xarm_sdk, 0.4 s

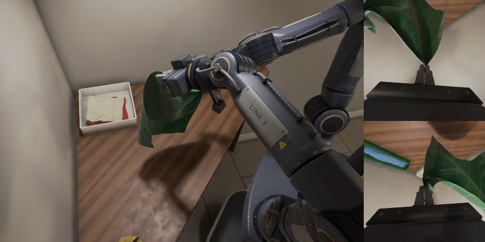R 466 -76 323, 71 5 -71, -1 100 6, 2. L 495 110 446, 81 -15 -56, 18 98 0, 2. Base. Camera 225 520 889, 28 -55 -78, -87 -50 4
right.set_servo_cartesian([466.3, -76.0, 323.1, 174.9, 44.8, 176.9])
right.set_gripper_position(14)
left.set_servo_cartesian([495.4, 110.1, 445.9, -179.8, 55.8, 169.6])
left.set_gripper_position(14)
base.move(0.0, 0.0, 0.0)

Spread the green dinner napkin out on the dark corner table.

right.set_servo_cartesian([466.4, -75.9, 323.3, 174.9, 44.8, 176.9])
right.set_gripper_position(323)
left.set_gripper_position(26)
base.move(0.2, 0.0, 0.0)
